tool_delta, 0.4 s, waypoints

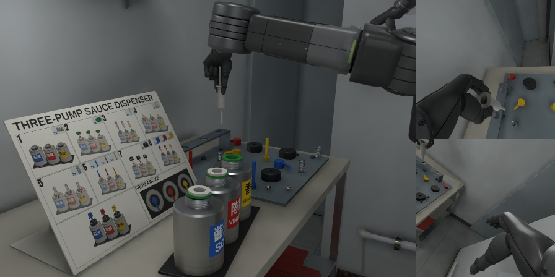R 623 51 1445, 0 100 0, -83 0 56, 96, tips 15 -12 123, 21 106 124, 4 106 125, -13 107 122, -28 104 102. L 44 180 1213, 0 100 0, 21 0 -98, 19, tips 15 -28 123, 24 -62 125, 6 -62 124, -10 -43 56, -22 -42 51. Base. Camera 421, 0 27 96, 100 0 0

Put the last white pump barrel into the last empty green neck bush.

R500500500t500500500 L477618484499501501485t501490498i499507498m500504498r500500500l500500500 B500500500
